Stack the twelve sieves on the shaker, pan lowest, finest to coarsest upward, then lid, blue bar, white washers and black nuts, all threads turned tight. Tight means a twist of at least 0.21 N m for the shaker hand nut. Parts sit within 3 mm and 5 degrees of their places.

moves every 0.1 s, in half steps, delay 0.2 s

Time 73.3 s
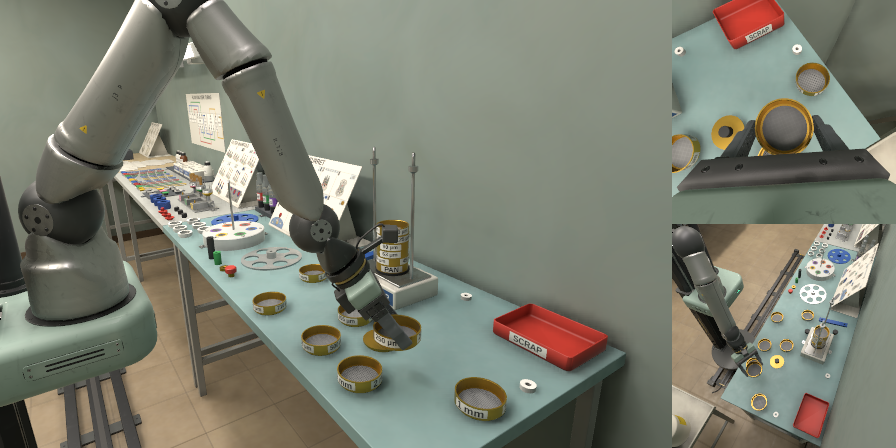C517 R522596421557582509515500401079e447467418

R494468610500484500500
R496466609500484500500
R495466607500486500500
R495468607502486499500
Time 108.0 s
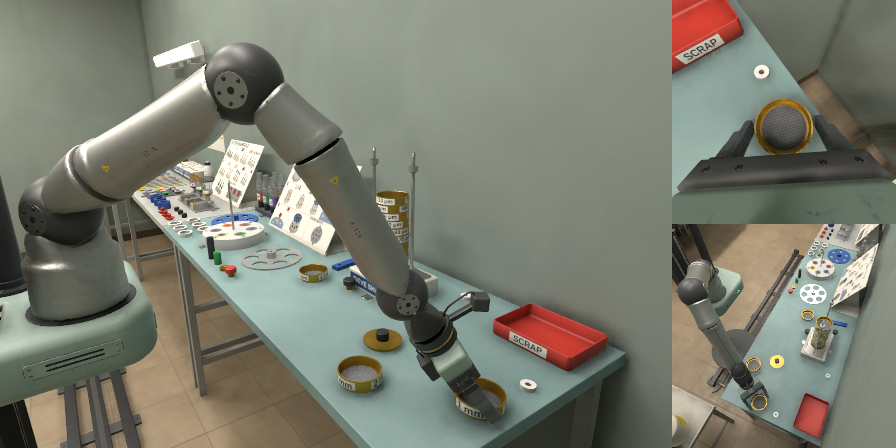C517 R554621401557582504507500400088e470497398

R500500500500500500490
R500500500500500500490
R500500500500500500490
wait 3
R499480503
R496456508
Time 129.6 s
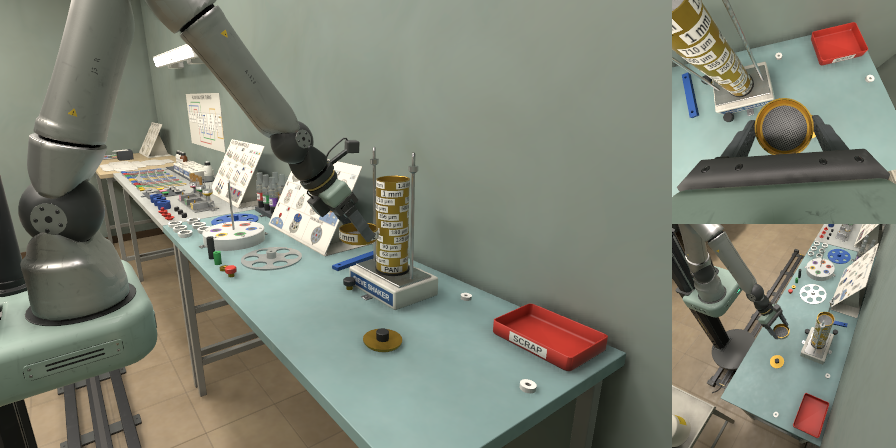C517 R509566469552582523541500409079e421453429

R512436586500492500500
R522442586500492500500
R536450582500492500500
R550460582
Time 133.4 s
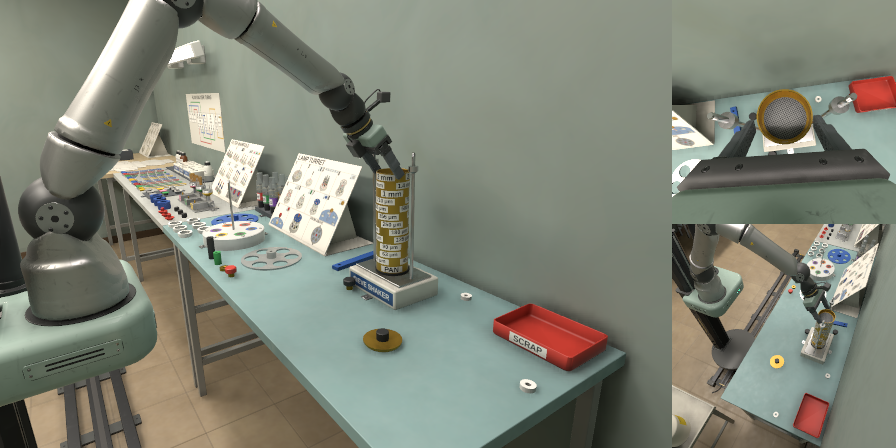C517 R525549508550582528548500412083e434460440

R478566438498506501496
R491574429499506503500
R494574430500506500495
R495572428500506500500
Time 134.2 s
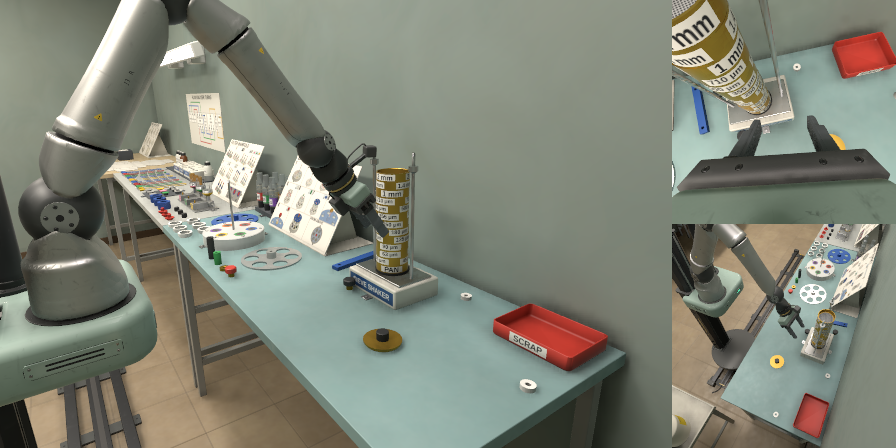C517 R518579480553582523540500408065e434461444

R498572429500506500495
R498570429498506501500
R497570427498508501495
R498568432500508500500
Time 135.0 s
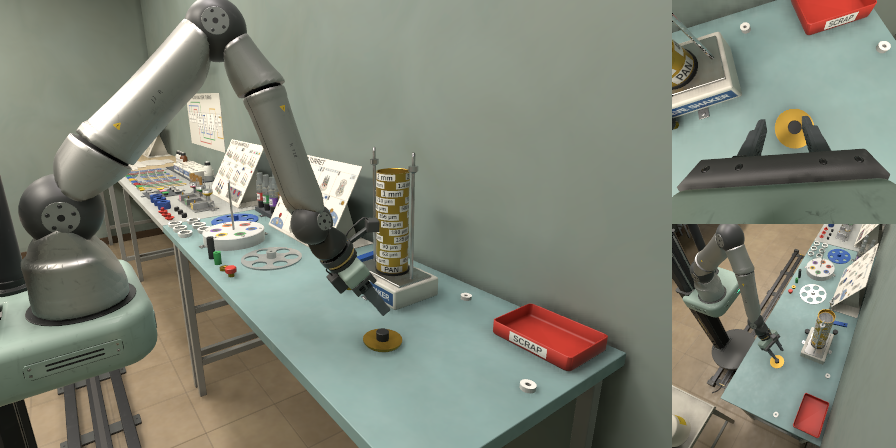C517 R517608451554582518531500405050e451476449

R499506496500500500497e503506505
hold
hold
hold
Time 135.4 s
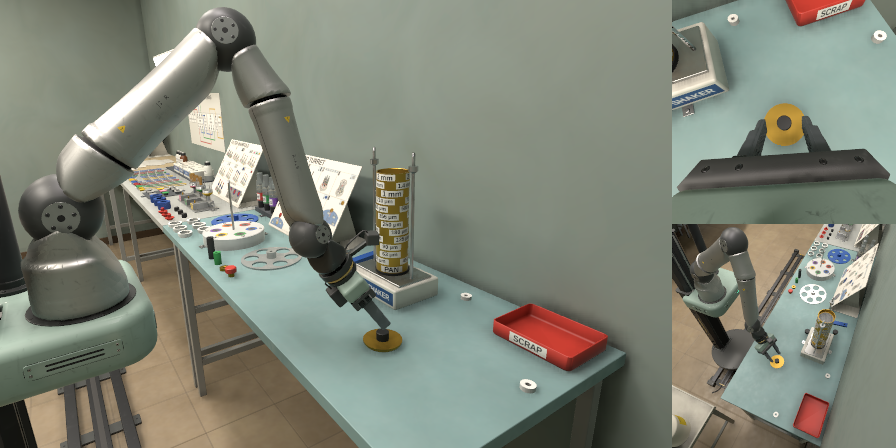C517 R517610448554582518530501405047e453478450

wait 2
R508512504
R513526506
R513532506
R509532503499500498487
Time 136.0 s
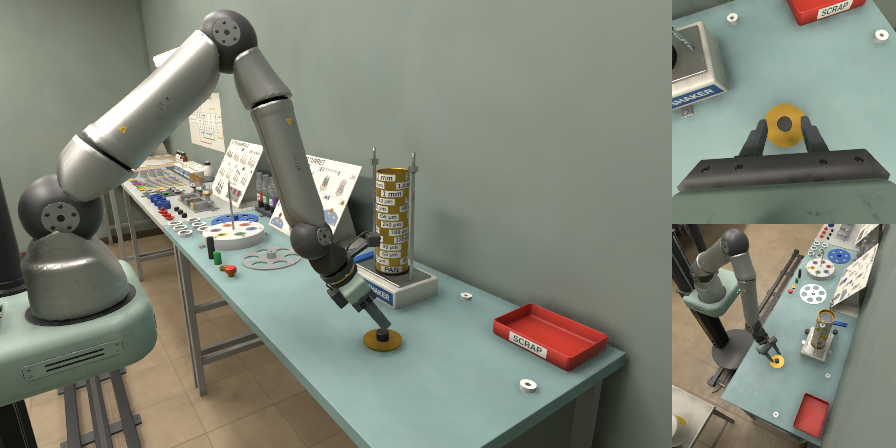C517 R519614449554582518530500405047e455481452

R505530504
R504526502
R502514499
R500504500
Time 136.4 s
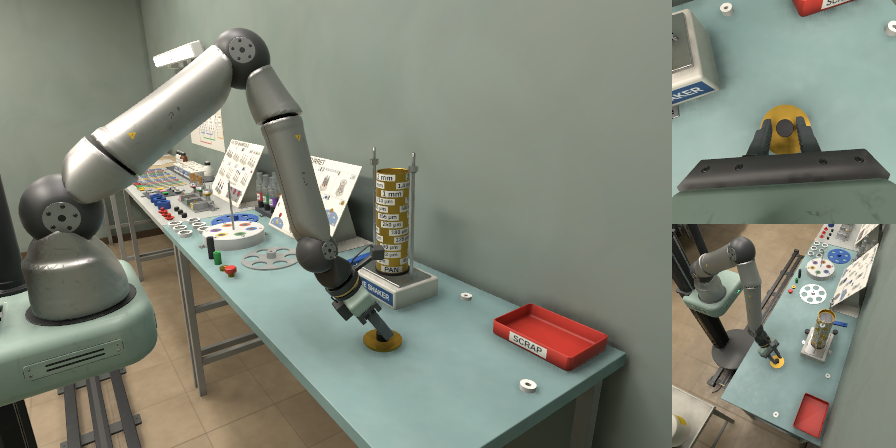C517 R520620450555582517530500405034e459487455

hold
R500500500500500500466
hold
hold
hold
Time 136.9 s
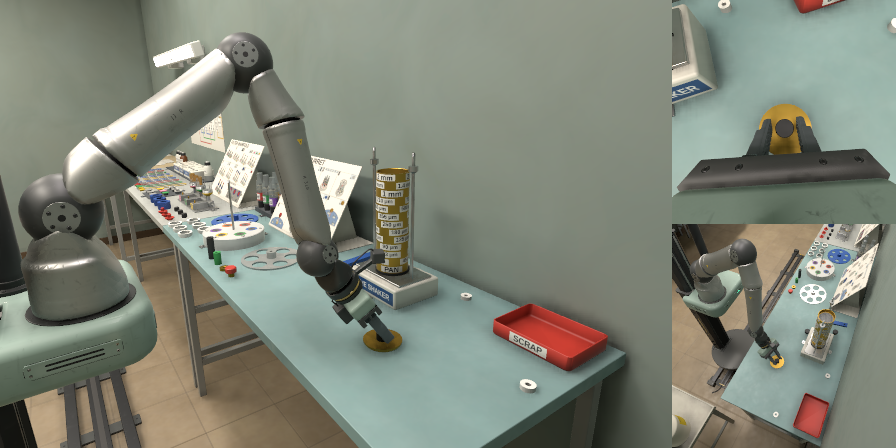C517 R520620450555582517530500405025e459488455

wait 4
R499480503
R499456506
R496430512
R495412521500498500500
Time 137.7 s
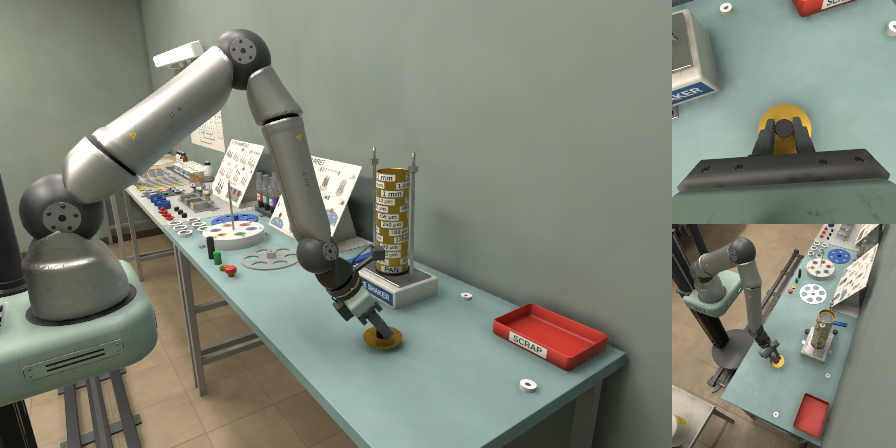C517 R520614451555582517530500405025e456484453

R492404532501494502500
R491406540501492502500
R492408549500492500500
R489410555500492500500
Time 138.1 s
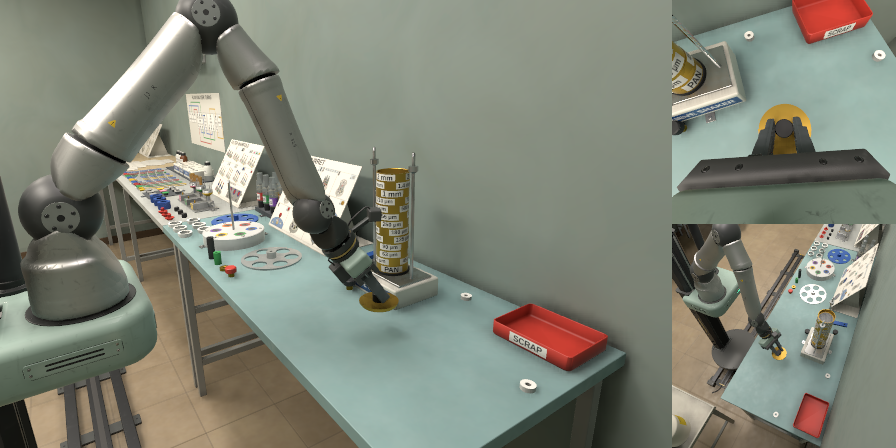C517 R518596457554582520534500406025e443468445

R487412557500490500500
R487414557500490500500
R488414558500490500500
R488414558500490500500
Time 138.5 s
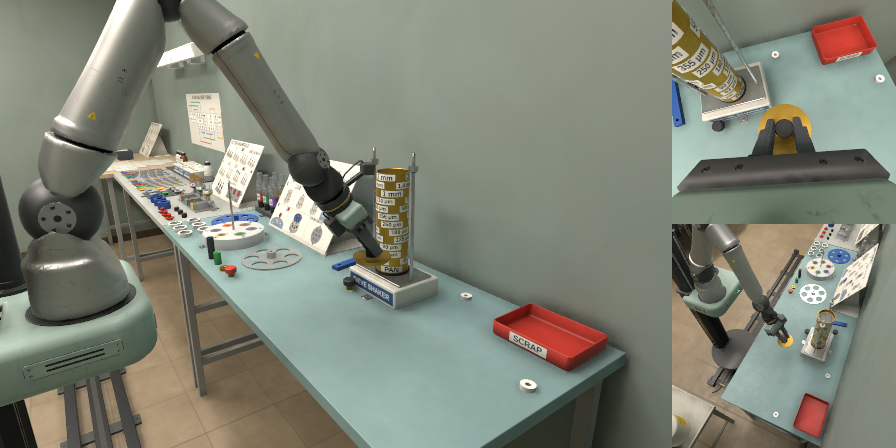C517 R515574471552582523541500409025e431458435

R487414557502492499500
R485414560502490499500
R487414564501490502500
R495418564501490502500
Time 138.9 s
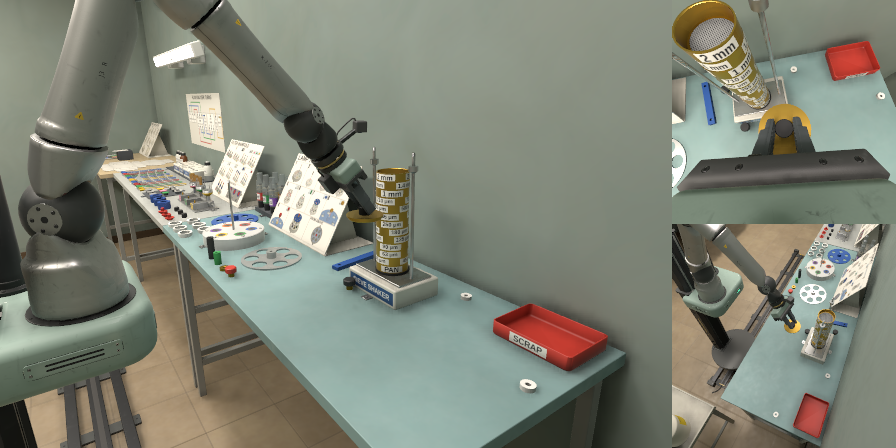C517 R513557482551582526546500411025e424454425

R511424570500488500500
R527434573500488500500
R549454573
R564474570
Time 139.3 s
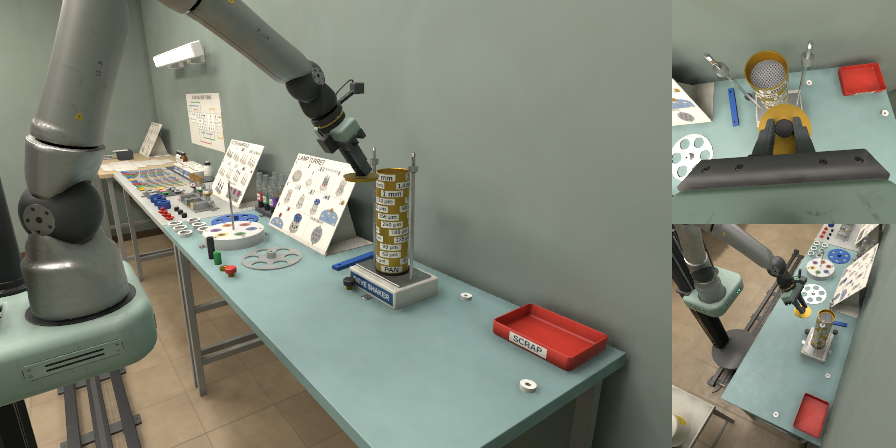C517 R516539498548582530554500416025e424454425

R570492561
R564502546e564540524
R546510529
R527516515
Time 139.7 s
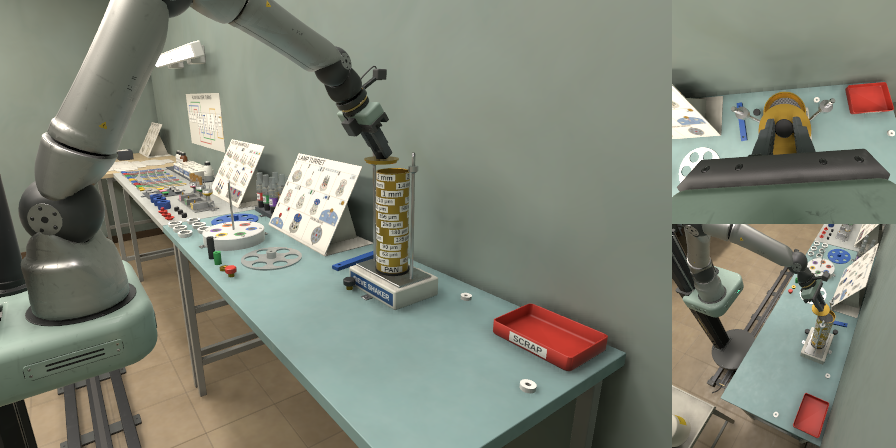C517 R529537510548582530554500416025e439462431

R510518508
R503518501
R500512500
hold
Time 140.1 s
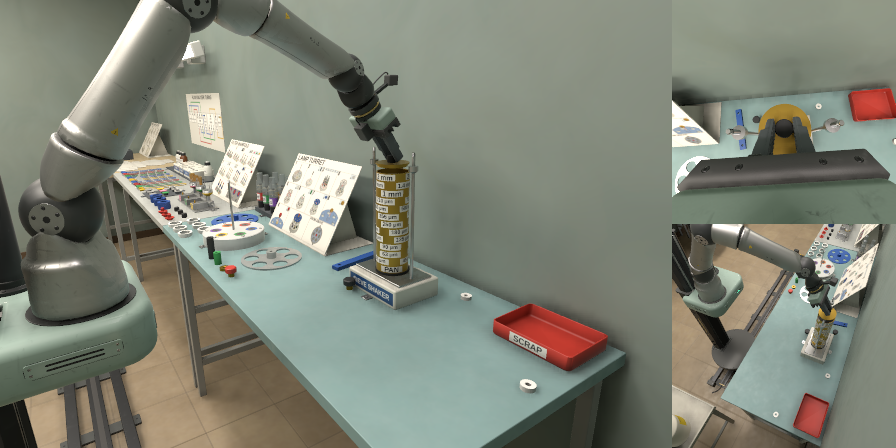C517 R532541512548582531554500416025e443465433

hold
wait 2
R500504500
R499506498
R499508498
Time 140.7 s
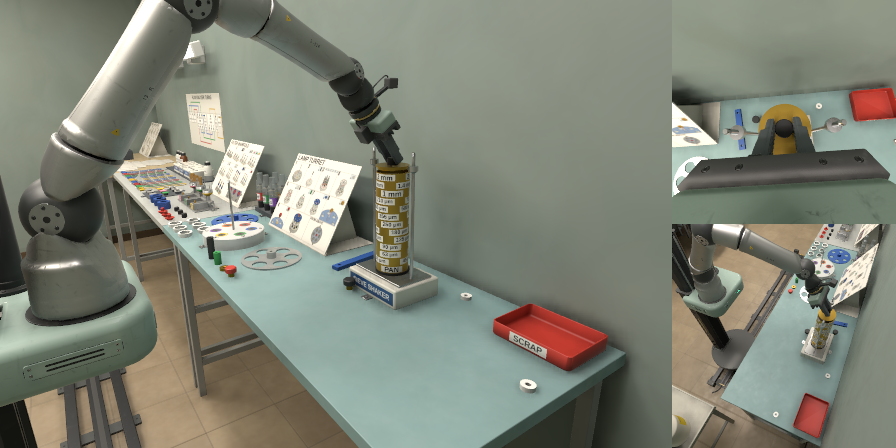C517 R532542512548582531554500416025e443465433

R500510500
R500512500
R500510500
hold
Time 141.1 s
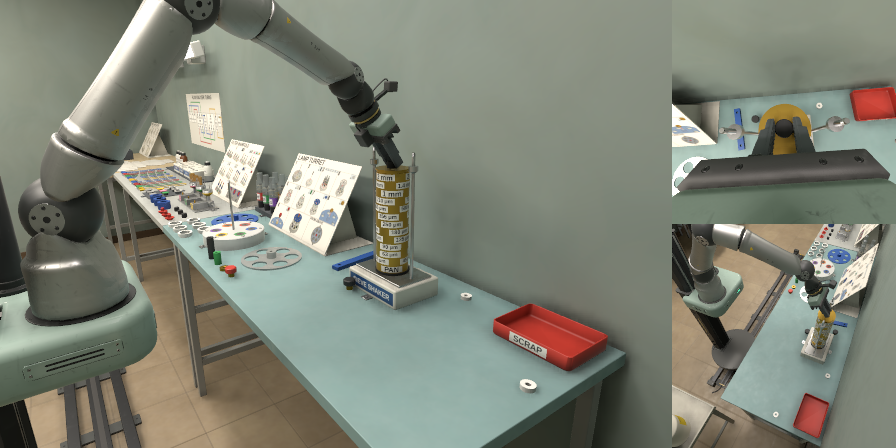C517 R532544512548582531554500416025e444465433

R500502500
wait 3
R500502500500500500513
hold
hold
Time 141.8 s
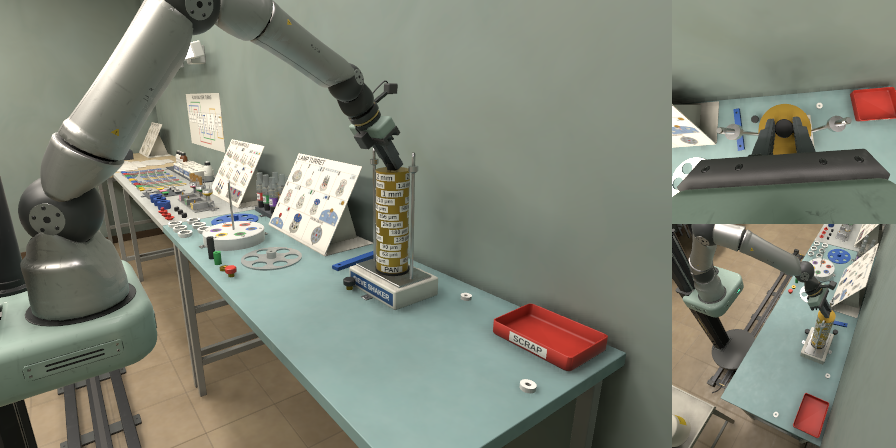C517 R532544512549582531554500416029e444465434

hold
R500500500
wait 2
R486486490
R468474481
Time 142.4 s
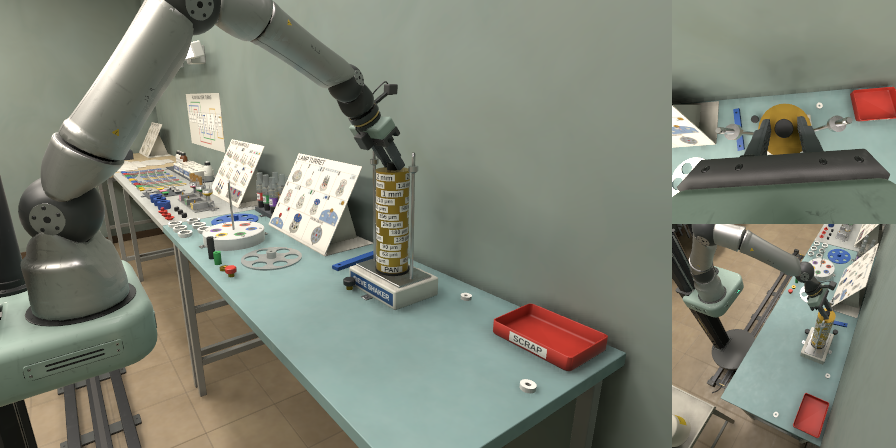C517 R532545512549582531554500416038e444466434

R450472476498498504500
R441486480494496509500
R437520503488494515500
R436554531483494521503
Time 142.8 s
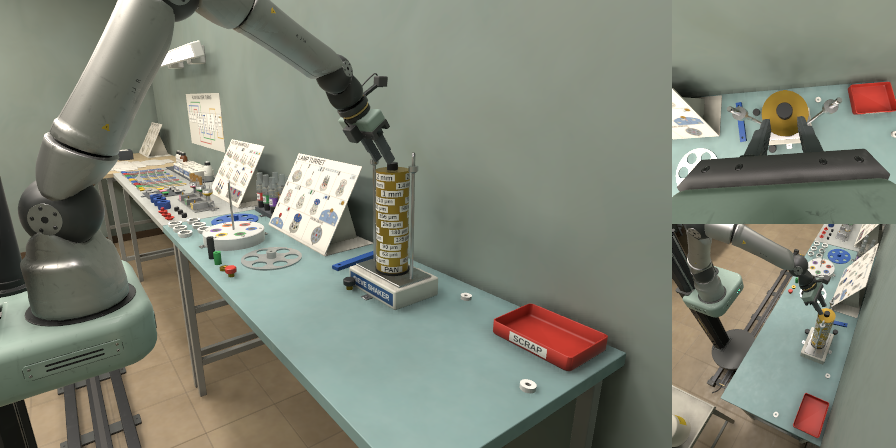C517 R522540507546584530555500416038e436460429

R443576548482492524500
R448580552486492522500e546536539
R450580555486492522500e550546546
R455580559482492524500e554556555
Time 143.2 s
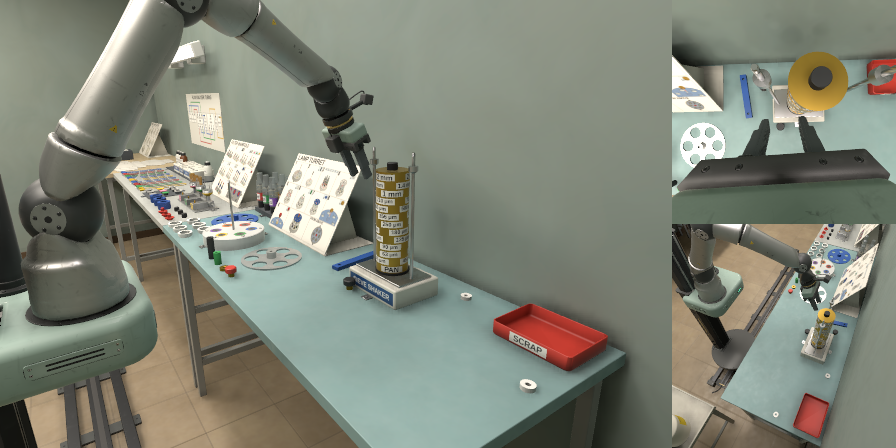C517 R510554516530593521559499420041e442465437

R464582561482492524500
R475582563486492522503
R490582564490496514500
R502582568
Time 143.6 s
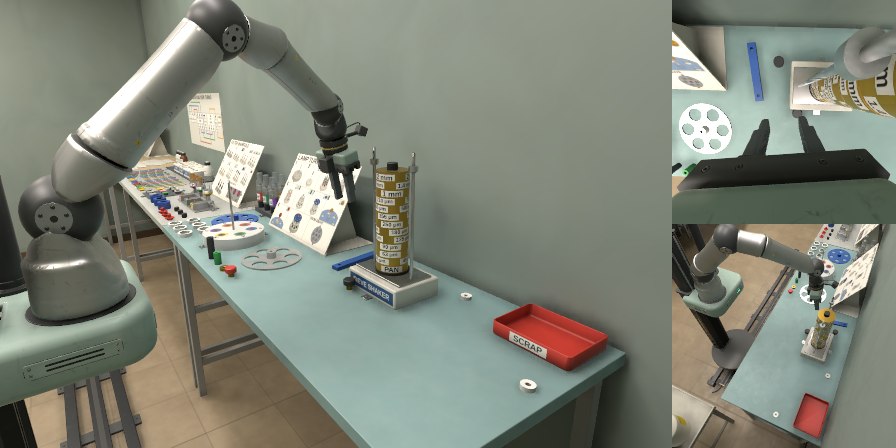C517 R501572529512599511564500423044e453479450

R513578570
R523576571
R528576568
R527578566502500499503
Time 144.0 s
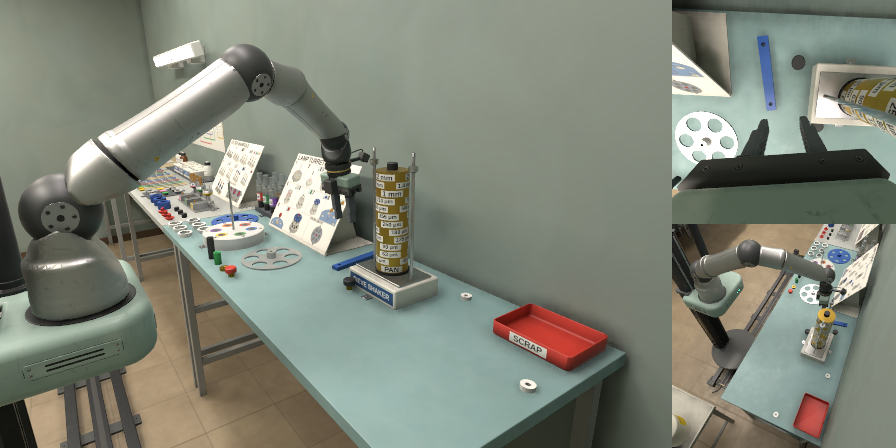C517 R505592546510599508564500424044e459496466

R527580562
R523578552
R517566532
R509548518
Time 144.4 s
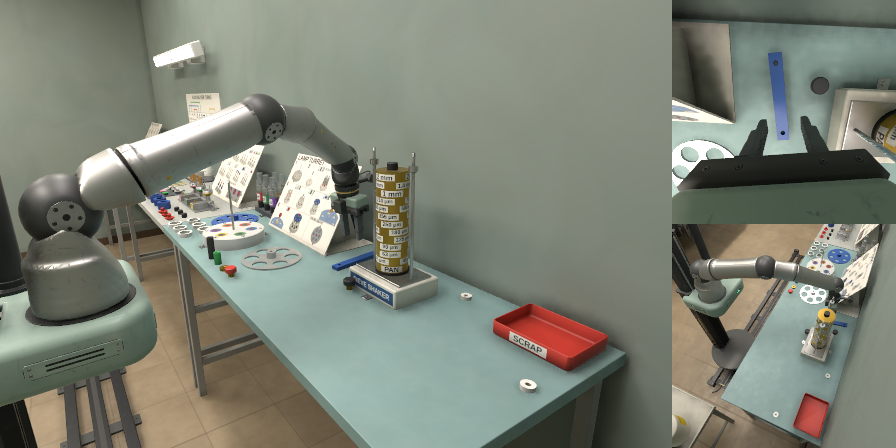C517 R509607557510599508564500424047e460518479

R506524508
hold
hold
hold
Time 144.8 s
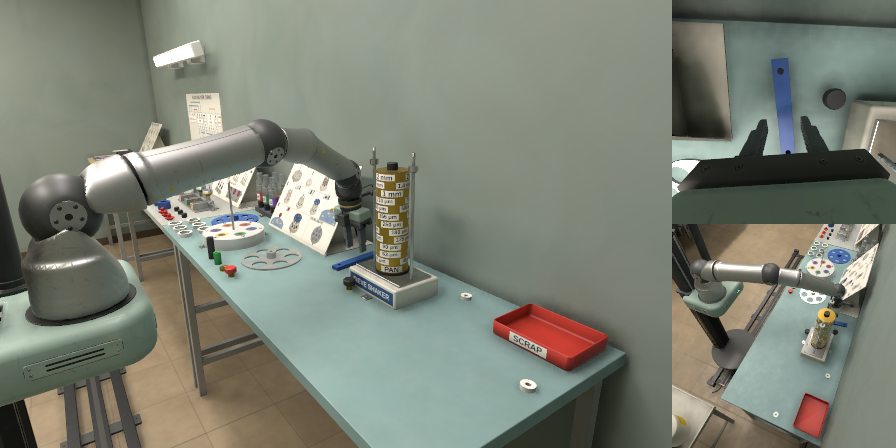C517 R510614560510599509564500424047e459525482

hold
R503514501
R506526501
R504532502
R504530502499500498487
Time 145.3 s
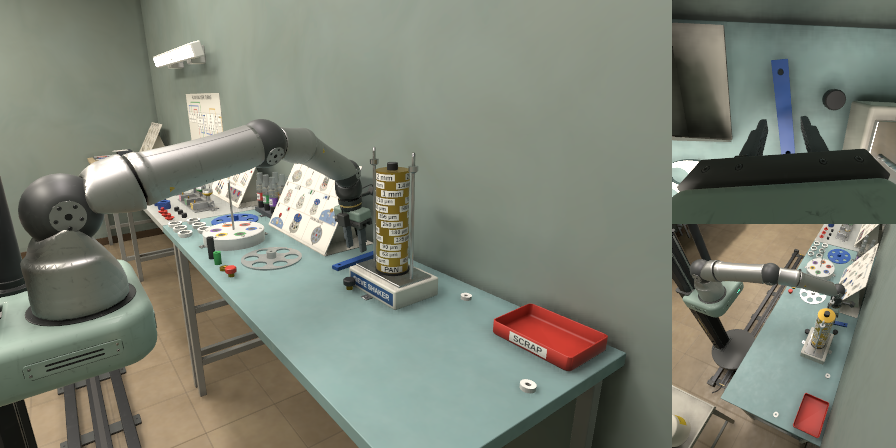C517 R511617560510599509564500424047e460528483

R503530501
R501526502
R500514500
R500504500
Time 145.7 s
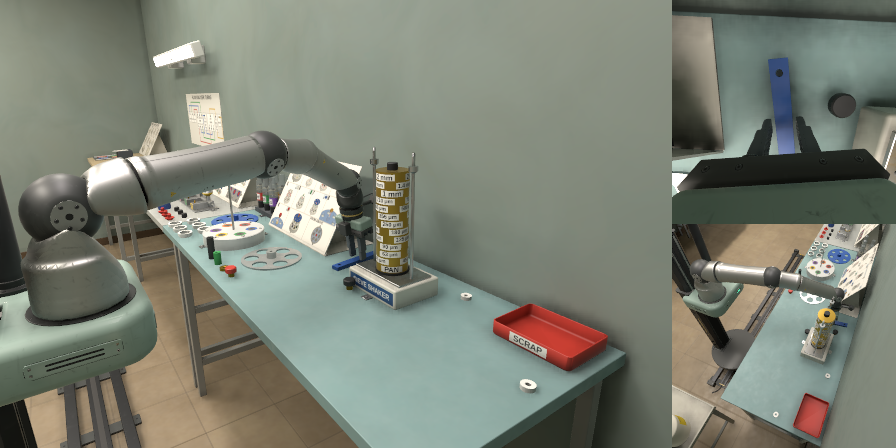C517 R511623560511599509564500424034e459533484

hold
R500500500500500500466
hold
hold
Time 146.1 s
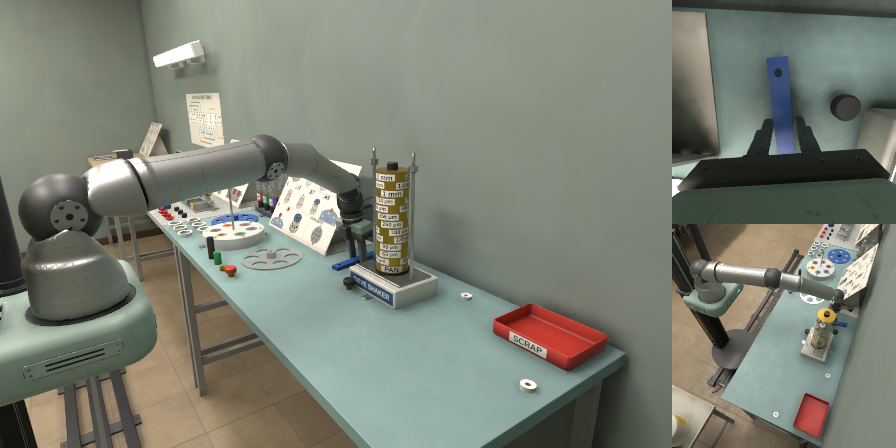C517 R511624560511599509564500424033e459533484

hold
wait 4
R499478498e506486491
R495454496500498500500
R489428488500494500500
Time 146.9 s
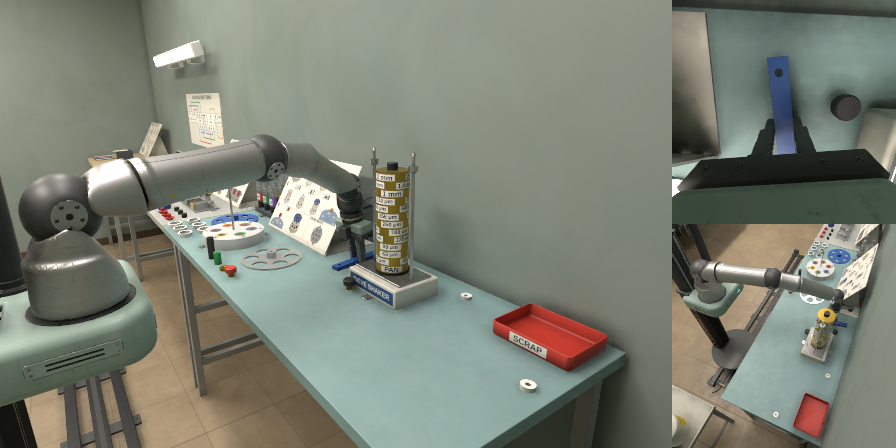C517 R511622560511599509565500424026e460532483

R482414481500488500500
R474410472501478502500
R467414465501468502500
R459416457500464500500
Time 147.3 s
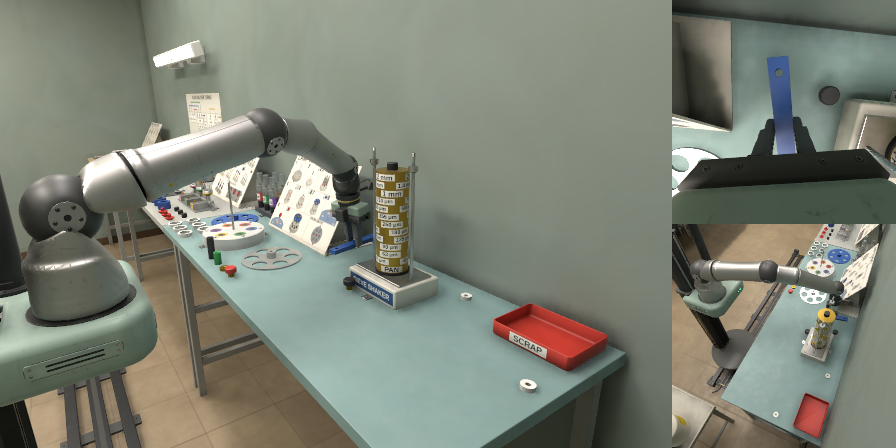C517 R507603555510599511574500433026e461514476

R454416454498464501500e497412435
R455420451498464501500e496424433
R458426451498464501500
R465428451498464501500
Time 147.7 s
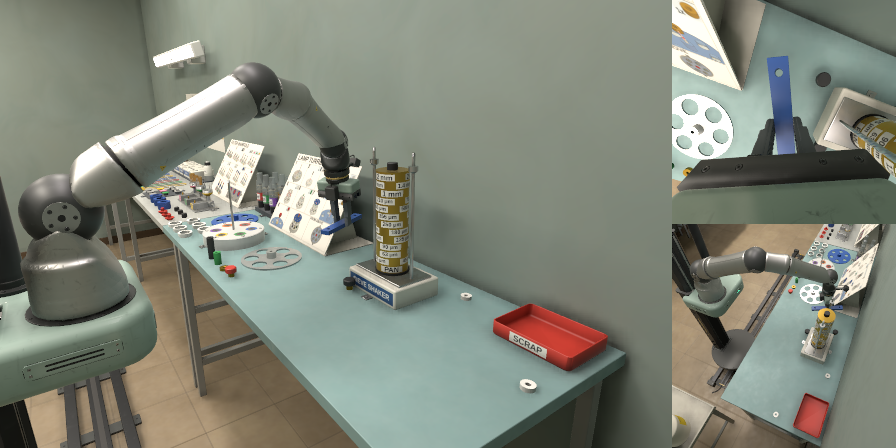C517 R497585545507599513589499455026e460495462

R475426452500464500500
R488428450501464502500
R501430451499464503500
R513432451498464501500
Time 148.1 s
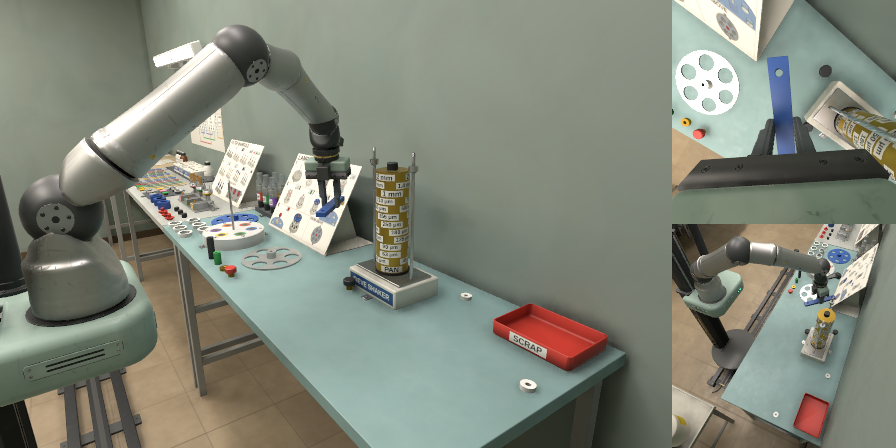C517 R493571536504599514598499478026e457483449

R523430451500464500500
R534430451500464500500e510494450
R546434450500464500500e514502457
R552436448500464500500
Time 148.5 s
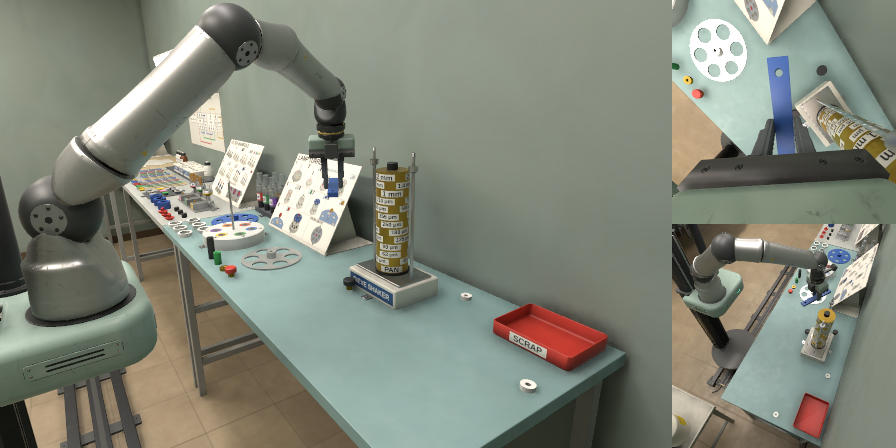C517 R497556525500599514600499506026e458479438

R550434449500464500500
R553434450500464500500
R551436451500464500500
R548442453500468500500
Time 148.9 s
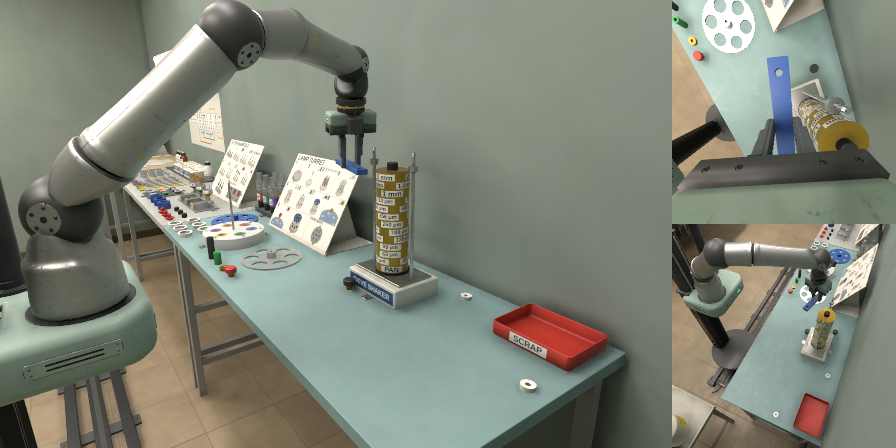C517 R509541514496599514594500533026e460480431

R542448462500472500500
R535466477498480501500
R526484492497488499500
R519496504
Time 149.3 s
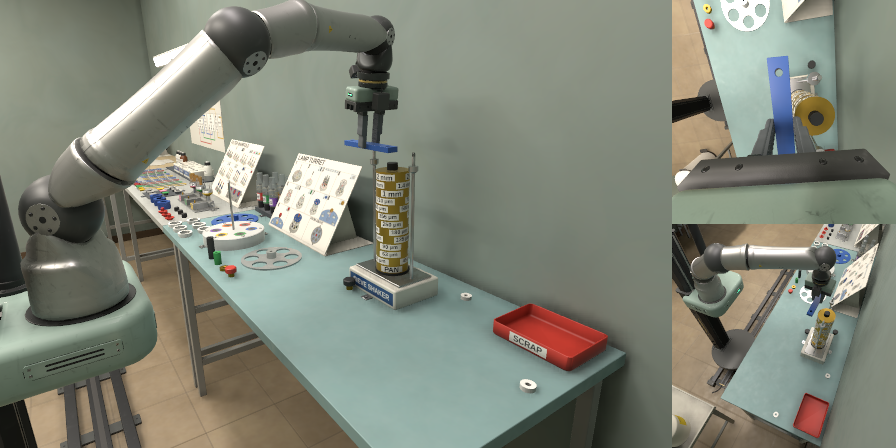C517 R518530505492599512586500552026e462483431

R517502508
R519504511
R518504512
R510502508
